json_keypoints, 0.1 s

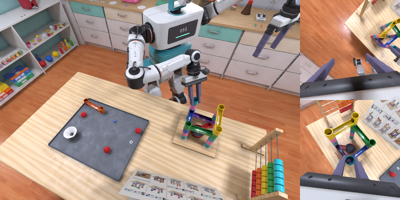R 457 -109 208, 43 -6 -90, -14 -99 0, 32. L 496 245 439, 0 0 -100, 0 -100 0, 128. Base. Camera 796 -585 899, -54 30 -78, 50 87 -2
{"right": {"points": [405.4, -102.3, 316.0, 460.5, -83.3, 207.9, 453.5, -134.9, 207.8]}, "left": {"points": [495.8, 245.2, 559.1, 496.0, 171.1, 439.1, 495.7, 319.1, 439.0]}, "base": [0.0, 0.0, 0.000]}

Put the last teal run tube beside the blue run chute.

{"right": {"points": [405.5, -102.3, 313.0, 461.6, -75.8, 204.9, 452.5, -142.3, 204.8]}, "left": {"points": [496.2, 245.2, 559.0, 496.3, 171.1, 439.1, 496.0, 319.1, 438.9]}, "base": [0.1, -0.1, 0.000]}
